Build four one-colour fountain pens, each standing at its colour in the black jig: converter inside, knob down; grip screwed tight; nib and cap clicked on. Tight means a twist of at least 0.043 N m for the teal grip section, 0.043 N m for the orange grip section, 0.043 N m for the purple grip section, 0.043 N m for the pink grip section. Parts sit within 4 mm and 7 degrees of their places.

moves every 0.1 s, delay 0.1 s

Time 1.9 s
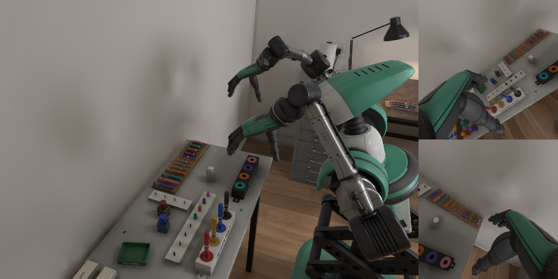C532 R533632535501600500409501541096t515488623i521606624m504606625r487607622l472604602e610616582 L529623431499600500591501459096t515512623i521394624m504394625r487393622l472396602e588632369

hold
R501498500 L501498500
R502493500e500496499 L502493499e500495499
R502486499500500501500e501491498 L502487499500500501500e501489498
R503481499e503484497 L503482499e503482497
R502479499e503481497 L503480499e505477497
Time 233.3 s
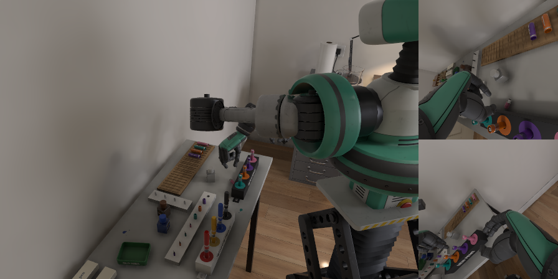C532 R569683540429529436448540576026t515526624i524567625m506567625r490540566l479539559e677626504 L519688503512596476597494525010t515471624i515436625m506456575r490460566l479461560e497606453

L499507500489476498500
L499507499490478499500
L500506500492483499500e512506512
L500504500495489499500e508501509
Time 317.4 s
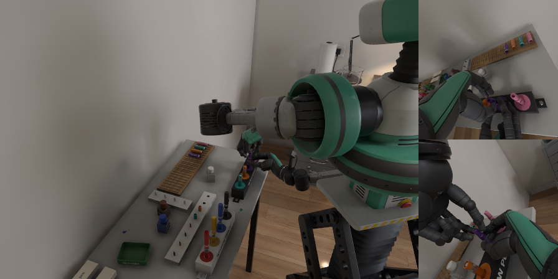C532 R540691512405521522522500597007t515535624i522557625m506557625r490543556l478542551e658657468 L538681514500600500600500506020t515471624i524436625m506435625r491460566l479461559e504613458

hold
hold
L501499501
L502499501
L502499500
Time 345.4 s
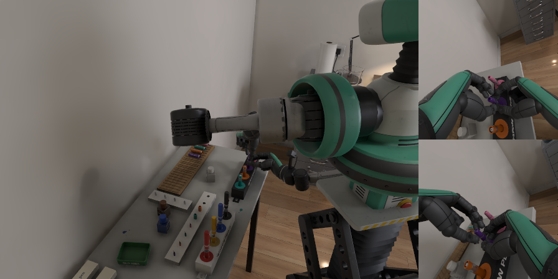C532 R539691512405521522522500597006t514535624i523556625m506557625r490543556l478542551e658657468 L539681513500600499517499401020t515471625i524436625m506436626r490460566l479461559e487604430

L502500500500441501500
L501500500499441501500
L501500500498441501500e531525542
L501500500498447501500
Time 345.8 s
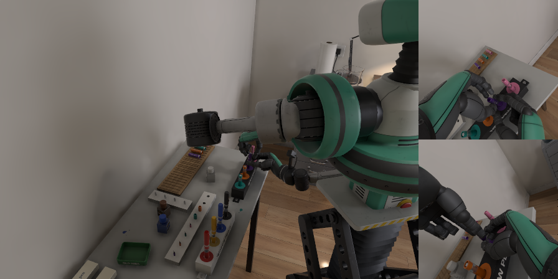C532 R539691512405521522522500597006t514535624i523556625m506557625r490543556l478542551e658657468 L539681513501600501584500445020t515471625i524436625m506436626r490460566l479461559e496614445

L502500501498456501500
L502501500498471501500
L501500500499487501500
hold
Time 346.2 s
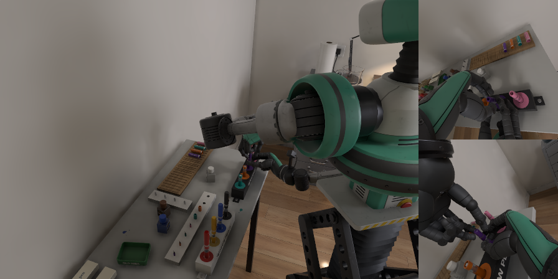C532 R539691512405521522522500597006t514535624i523556625m506557625r490543556l478542551e658657467 L540681514500600500600500505020t515471625i524436625m506436626r490460566l479461559e506622455

hold
Lt500498500i500501500m500501500
Lt500494500i500505500m500506500
Rt502526489i497484493m499489495 L500500499500501500500i500505500
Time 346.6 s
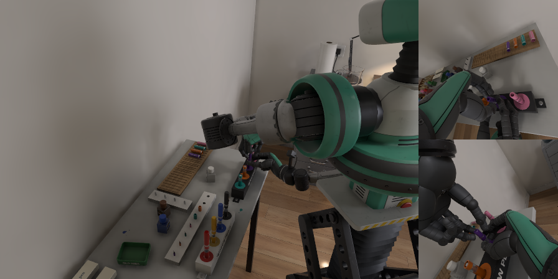C532 R539691512405521522522500597006t514535624i523556625m506557625r490543556l478542551e658657467 L539681514500600500600500507020t515471625i524436625m506436626r490460566l479461559e506622456

Lt500494500i500506500m500506500
L500500499500502500500t500494500i500506500m500501500
Lt500495500i500506500m500500499
L501499500500504500500t500494500
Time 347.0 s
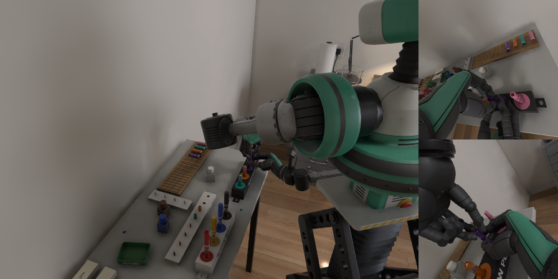C532 R539691512405521522522500597006t515535624i525555625m506557625r490543556l478542551e658657468 L539681513500600500600500506007t515464625i524442626m507441626r490460566l479461559e506622455

L500499500500515500500t500494498i499503499m500506498
L500500499500529500500t501489495i498505497m499509497r500500497l500500498e484486488
L499500499500544499500t501488495i498505497m499509497l501500497
L499500499500555499500r500500497
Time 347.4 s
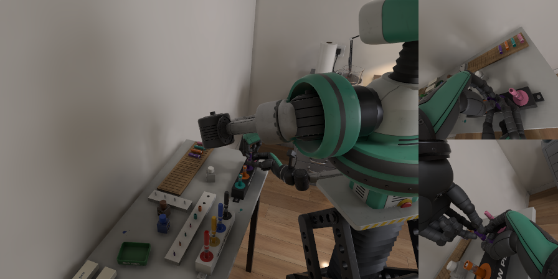C532 R539691512405521522522500597006t515535624i525555625m506557625r490543556l478542551e658657467 L539681513500600500599500485004t515462625i524445626m506442626r490460565l479461559e503619453

L498499499501560499500t499487495i499506498r500500497l501499497e470473458
L498499499501561499500t498485494i499507498r500500497
L499499500501561499500t497483493i499508497r500500497l500500498
L499499501501560499500i498509497r500500497l500500498
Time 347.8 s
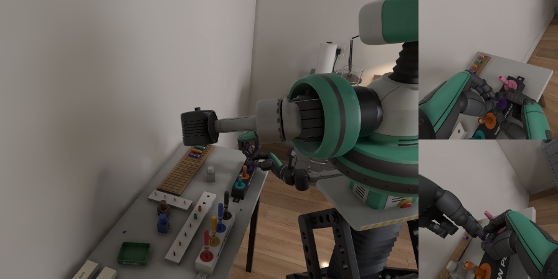C532 R539691512405521522523500597006t515535624i525556625m506557625r490543556l478542551e658657468 L539682513500600499557499418002t519461624i524444625m505445625r490460561l479460555e491609438

L499498501501552498500t493485494i498509496l500500498e491478474
Rt503526489i495483492 L499498502501544498500i498510496r500499497l500499498
L499498502501540499500t496487495i498509497m501504498e497483496
L500498503501537499500
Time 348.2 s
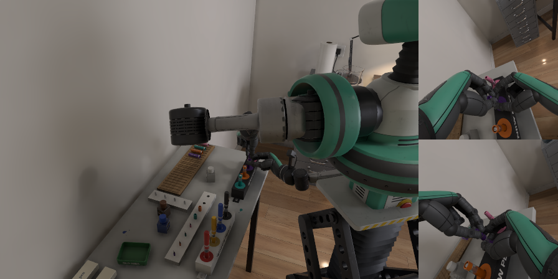C532 R539691512405521522523500597006t515535624i524556625m506557625r490543556l478542551e658657468 L538682513499600499485499401000t521458623i524444625m505447624r490460558l479460553e486601427

L500497503501534499500r499499499l500499499
L500498503500532499500
L500497503500532499500
L500497503500535499500t492488495i497511496r500498499l500499499
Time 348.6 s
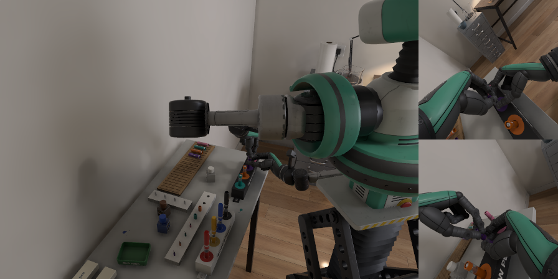C532 R539691512405521522523500597006t515535624i521556625m506557625r490543556l478542551e658656468 L538682513499600499440499420000t525456623i524443626m506451622r490459557l478459551e486597429

L501497502501538499500e505514516
L501497502501541499500
L501498502500548499500
Rt501526489i499483493 L502498503499556499500
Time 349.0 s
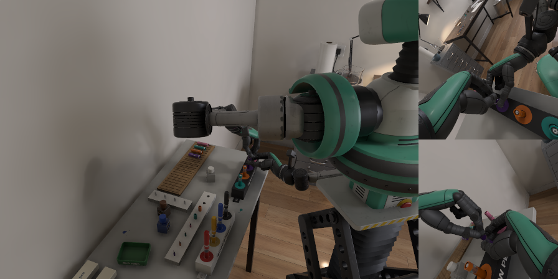C532 R539691512405521522523500597006t515535624i521556625m506557625r490543556l478542551e658657468 L538682514499600500408499461000t527451621i524444626m506453621r490457556l478458551e488601435

L502498503499561499500
L502498502500560499500e526507550
L501498502500552500500
L501498502500541500500t490497499m500497502
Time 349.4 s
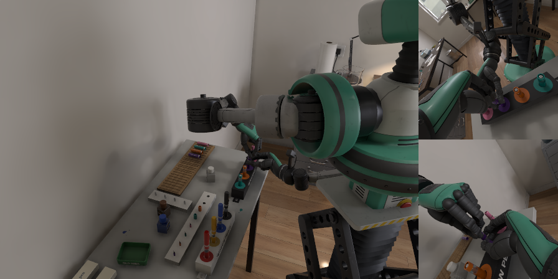C532 R539691512405521522523500597006t515535624i523556626m506557625r490543556l478542551e658657468 L538682514500600500408500540000t527448619i524443626m506455620r490457556l478458551e497605453

L501498501499524500500
Lm500497502
hold
hold
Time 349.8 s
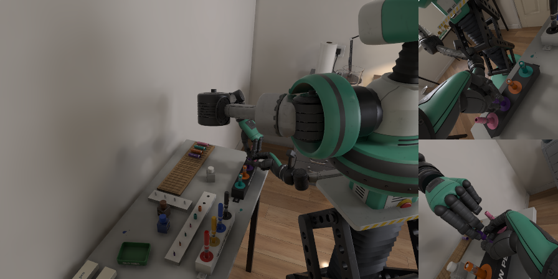C532 R539691512405521522523500597006t515535624i523556626m506557625r490543556l478542551e657657468 L539682514501600500430501572000t528447619i524442626m505455620r490457556l478458551e502606460

Rt500513496i498491497m500494498 Lt492500500i499511496m500496502r500500501l500501501
Rt501500500i500500501m500499500 L501499501500500501500t490509503i499504498m501490504r500501502l501502503
Rt500499500i500501500m500501500 Lt489519505i500497499m501483505r500502505l501502506
Rt500499499i500501499m500501499 Lt488523505i500494499m501483504r500502509
Rt499498499i499500498m500501499 L501499502t487523505m500488502l500501503
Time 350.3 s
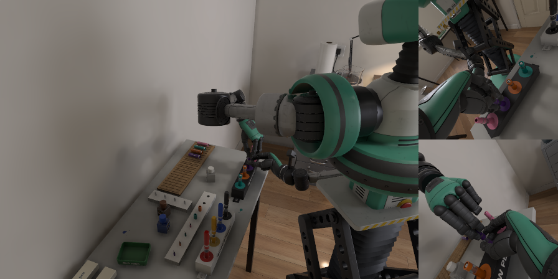C532 R540691512405521522523500597010t516534624i524559627m506559625r490543556l478542551e658657468 L539682514500600500430500572000t527450620i523441626m506446623r490458558l478460553e502606460

Rt500497500i499500499m500502500 Lt486522504m500495501r500501505l500500502
Rt499492501i499507499m500508500r500498504l501498502 Lt484524504m500499500l500500502
Rt500494501i500507499m500509500r500499503l500499503 Lt482525504
Ri500507498m500506499r500498507l501498506 Lt480527504l500500502
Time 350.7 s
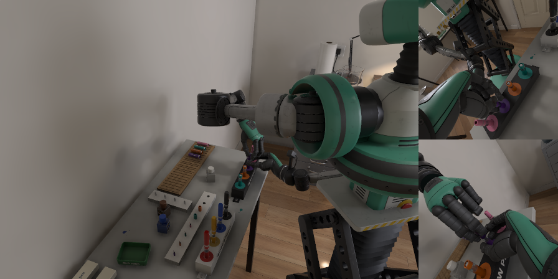C532 R540691512405521522522500597018t516530624i523563626m506563625r490543556l478541552e658657467 L539681513500600500430500572008t525458620i524436625m506435625r490460566l478460558e502606460

Rt500499500i500502500m500501500r500500504 L500500507t478528503
Ri500499500r500500504l500500503 Lt477530503
Rr500500502l500500502 Lt476531502l501501500
Rm501499500r500500502 L501499509t475533501
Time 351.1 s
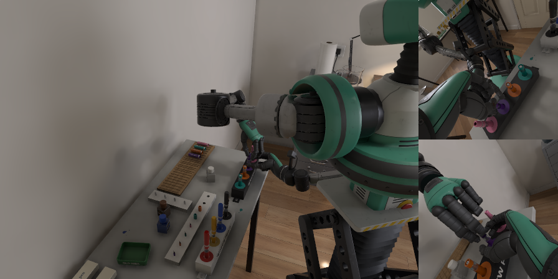C532 R539691511405521522522500597027t515526624i523569625m506568625r490542563l478539557e658657467 L538681512500600499430500572010t522461621i524436625m506435625r490460566l478460559e502606460

L500497510t474533500
R501501502r500500501l501500501 L500493511501494500500t473533500
R503501502r500499501 L499487512501483500500t472533499
R508501499 L497489504498469500500t502499501e485493480
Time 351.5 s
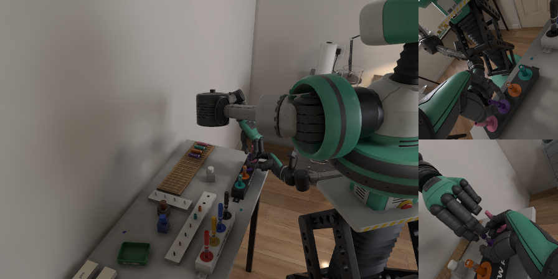C532 R540691511405521522522500597026t515526624i523567625m507568625r490541564l478539559e658657467 L539679514500600501428499569032t504483624i524436625m506435625r490460566l479461559e501605459

R514499494r500499501 L495490500499455500500t516482502e478491467
R519499491 L493492499500445501500t518479502e475491455
R522499491 L493494500500441500500e477491451
R522500491 L494495501500441500500t505494499
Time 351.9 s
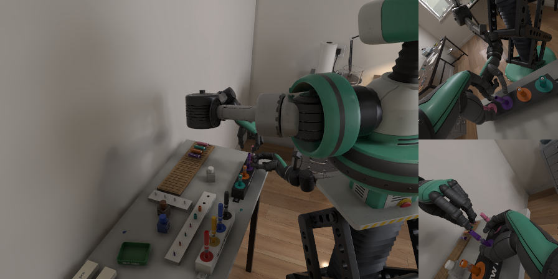C532 R545691510405521522522500597026t515526624i523567625m507568625r490540566l479539559e664657467 L537676516499600500402499519027t510477625i524436625m506435625r490460566l479461559e493602448

R521500491 L493496500500443500500
R515500488 L492496495500449500500t501499500
R507499483 L490496488500457500500
R499500477 L488498482500464500500
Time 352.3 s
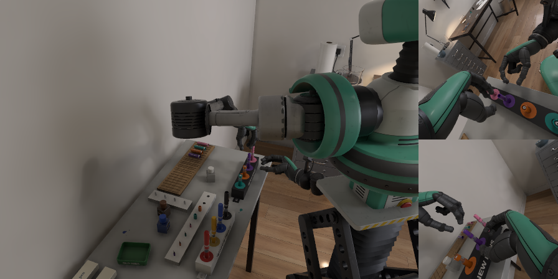C532 R553691506405521522522500597026t515526624i523567625m507568625r490540566l479539559e672658465 L533674515499600499418499443021t515471624i524436625m506435625r490460566l479461559e486598430

R494500476 L485501476500469500500
R493500479e494502494 L482504471500472500500
R495499486 L480507468500472500500
R497500492 L478509466500472500500
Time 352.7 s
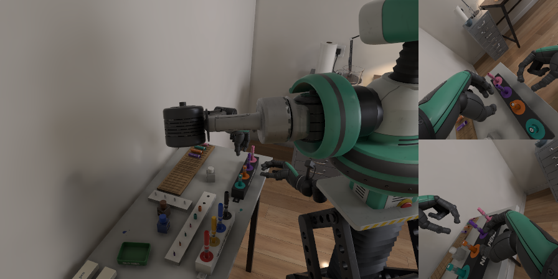C532 R551691496405521522522500597026t515526624i523567625m507568625r490540566l479539559e671659461 L527674506499600500452499412020t515471624i524436625m506435625r490460566l479461559e485594414

L477510464500472500500
L475512462500472500500
L475513461500472500500
L475514461499472500500e510495469
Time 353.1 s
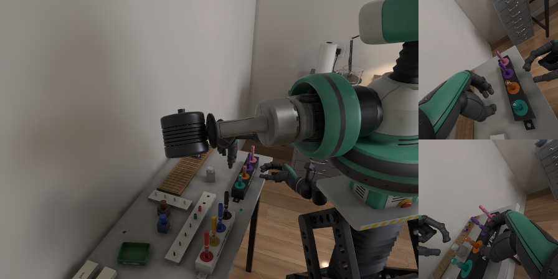C532 R550691494405521522522500597026t515526624i523567625m507568625r490540566l479539559e670659460 L517678492500600500490500400020t515471624i524436625m506435625r490460566l479461559e486590398

L475514462499472500500
L475515463500472500500
L476514464500472501500
L478514466500472501500
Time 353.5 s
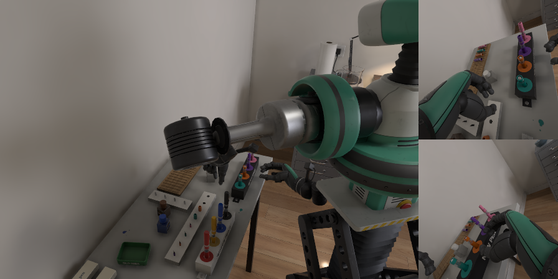C532 R550691494405521522522500597026t515526624i523567625m507568625r490540566l479539559e670660460 L506685476501600500530500405020t515471624i524436625m506435625r490460566l479461559e491588386

L479513468499472500500
L481511472499473500500
L484510477499474500500e498498503
L488507482500478501500e496498508
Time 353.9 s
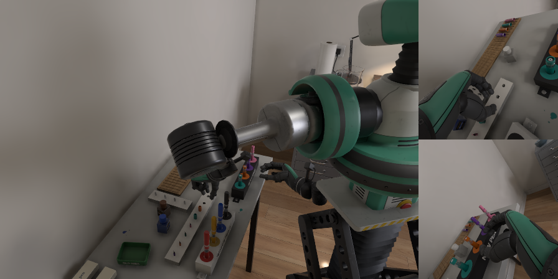C532 R550691494405521522522500597026t515526624i523567625m507568625r490540566l479539559e670660460 L497690463501600500564500424020t515471624i524436625m506435625r490460566l479461559e493588381

L493505488500485501500
L497503494499491500500
hold
hold
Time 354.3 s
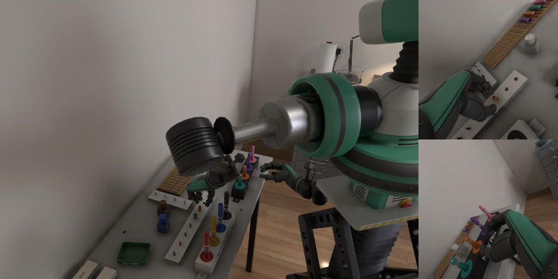C532 R550691494405521522522500597026t515526624i523567625m507568625r490540566l479539559e670659460 L493692458500600500581500441020t515471624i524436625m506435625r490460566l479461559e492587383

hold
R500499501
R501499502 L500500502 B498501500
R501500505 L501500505 B496502500
R501500507 L501500507 B493502500
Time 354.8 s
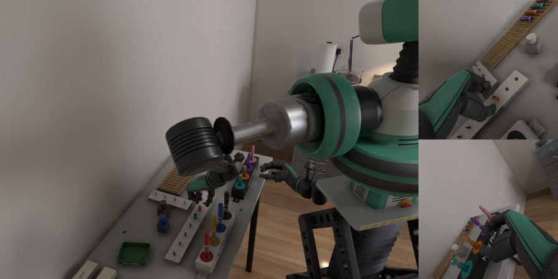C532 R550691495405521522522500597026t515526624i523567625m507568625r490540566l479539559e670659460 L493692458500600499581499442020t515471624i524436625m506435625r490460566l479461559e492587383

R500500508 L501500508 B491503500
R501499510 L501499510 B489504499
R501499512 L501499511 B488505499
R501500514 L500500513 B487505500
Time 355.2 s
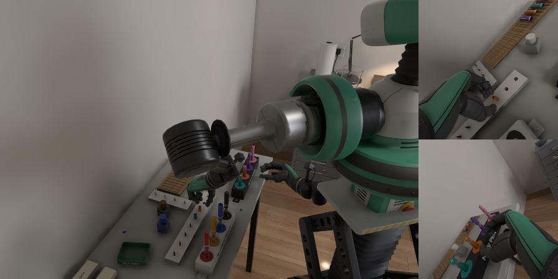C532 R550691494405521522522500597026t515526624i523567625m507568625r490540566l479539559e670659458 L493692458500600499581499441020t515471624i524436625m506435625r490460566l479461559e490589382

R501500515 L501500515 B486505500
R502499515 L502499516 B485505500
R502499515 L502499515 B485505499
R502499516 L501500515 B485506499
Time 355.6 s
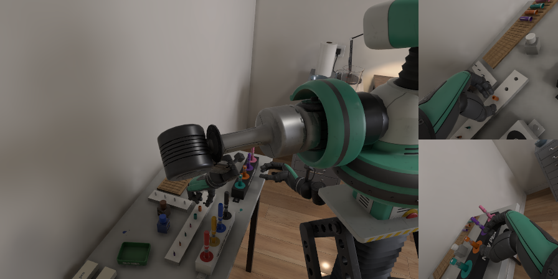C532 R550691494405521522522500597026t515526624i523567625m507568625r490540566l479539559e670658454 L493692458500600499581499441020t515471624i524436625m506435625r490460566l479461559e487590382

R501500516 L501500515 B485506499
R501500515 L501500515 B485505500
R501500514 L501500514 B486505500
R501499512e500497509 L502499512 B488504500
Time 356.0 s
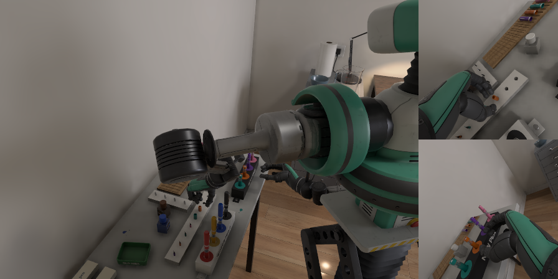C532 R551691494405521522523500597026t515526624i523567625m507568625r490540566l479539559e669657450 L493692458500600499581499441020t515471624i524436625m506435625r490460566l479461559e485592381

R501500511 L502499511 B490504500
R501500510 L500500509 B491503500
R501500508 L500500508 B493503499
R501500504 L500500505 B495502499
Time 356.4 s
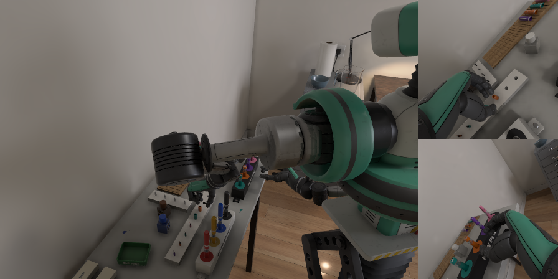C532 R551691494405521522523500597026t515526624i523567625m507568625r490540566l479539559e668656448 L493692457500600499581500441020t515471624i524436625m506435625r490460566l479461559e483593381

R501500502
hold
hold
hold
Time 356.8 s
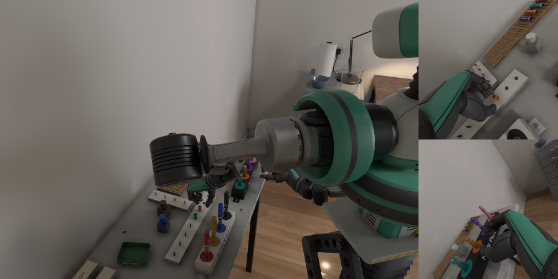C532 R551691494405521522523500597026t515526624i523567625m507568625r490540566l479539559e668656447 L493692457500600500581500441020t515471624i524436625m506435625r490460566l479461559e483594381

hold
hold
R500499500 L500499500
Re502503501 Le500502497
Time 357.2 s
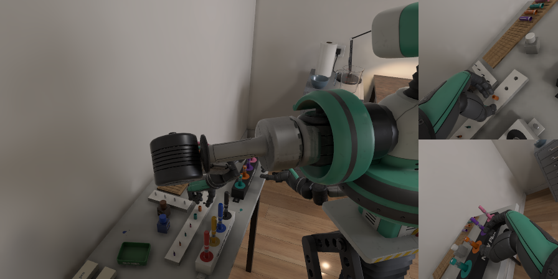C532 R551691494405521522523500597026t515526624i523567625m507568625r490540566l479539559e669656447 L493692457500600500581500441020t515471624i524436625m506435625r490460566l479461559e483594381

R500499500e504509502 Le501506494
Re505514502 Le502510491
Re505516503 Le502511489
R500499500e504514503 Le502510491
